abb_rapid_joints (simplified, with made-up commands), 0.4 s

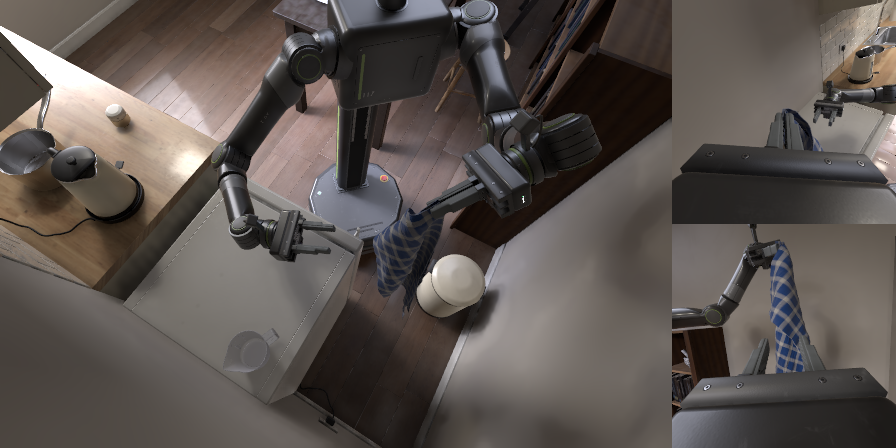R joints 18 49 94 147 -53 102, 563 -293 383, 42 86 29, 90 -44 0, 43. L joints 90 3 57 71 -86 128, 641 -131 610, 11 -93 -36, -93 3 -36, 3. Torso joints 800. Camera 836 -354 1103, -38 11 -92, 25 97 1
T_ROB_R: MoveAbsJ [18.0,48.6,93.9,146.7,-53.4,102.4], v10, fine, tool0;
T_ROB_R: g_MoveTo 42.7;
T_ROB_L: MoveAbsJ [90.5,2.7,56.7,71.0,-85.9,127.6], v10, fine, tool0;
T_ROB_L: g_MoveTo 2.7;
Set_torso [800.1];

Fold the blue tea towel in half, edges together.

T_ROB_R: MoveAbsJ [15.3,48.0,99.2,145.2,-45.5,101.7], v60, fine, tool0;
T_ROB_L: MoveAbsJ [90.7,0.8,62.7,57.0,-87.3,122.9], v150, fine, tool0;
T_ROB_L: g_MoveTo 0.0;
